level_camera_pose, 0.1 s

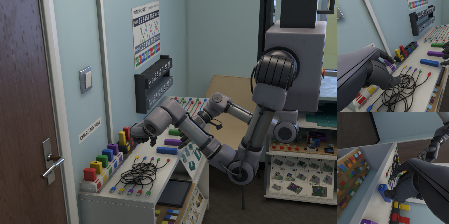R 38 735 1637, -69 71 14, -29 -9 -95, 10, tips 21 31 125, 23 79 125, 5 34 76, -11 32 67, -26 33 61. L -90 632 1418, 7 91 40, 65 26 -72, 15, tips 21 -35 124, 25 -95 126, 5 -35 76, -11 -33 67, -26 -32 61. Base. Camera 785, -1 34 94, 100 3 0
R509684659431571514471491405010t500500500i500500500m500500500r500500500l500500500 L477658604507591540565526428015t500500500i500500500m500500500r500500500l500500500 B500500500

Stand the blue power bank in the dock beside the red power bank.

R509684659431571514471491405009i500499500r500499501 Ll500500501
